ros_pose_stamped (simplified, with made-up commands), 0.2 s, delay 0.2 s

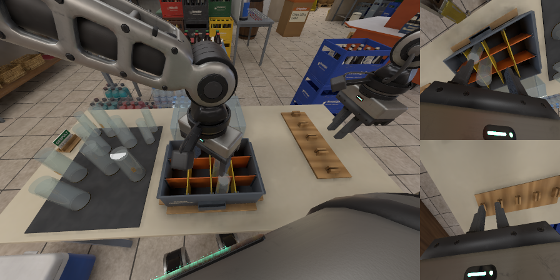R 256 -453 172, 1 0 -100, 96 -28 1, 22. L 279 -80 168, 1 0 -100, 83 55 0, 69. Base. Head -19 50. Camera 112 -25 460, 60 -20 -77, -32 -95 0
right_pose: {position: {x: 0.2563, y: -0.4529, z: 0.1717}, orientation: {x: 0.800, y: 0.600, z: 0.003, w: 0.001}}
right_gripper: {position: 0.0222}
left_pose: {position: {x: 0.2787, y: -0.0795, z: 0.1685}, orientation: {x: 0.473, y: 0.881, z: 0.000, w: 0.003}}
left_gripper: {position: 0.0690}
base: {forward: 0.0000, left: 0.0000, turn_left: 0.000}
head: {pan: -0.327, tilt: 0.879}

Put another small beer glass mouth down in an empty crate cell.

right_pose: {position: {x: 0.2565, y: -0.4529, z: 0.1718}, orientation: {x: 0.800, y: 0.600, z: 0.003, w: 0.001}}
left_pose: {position: {x: 0.3523, y: -0.0141, z: 0.1690}, orientation: {x: 0.472, y: 0.881, z: 0.001, w: 0.002}}
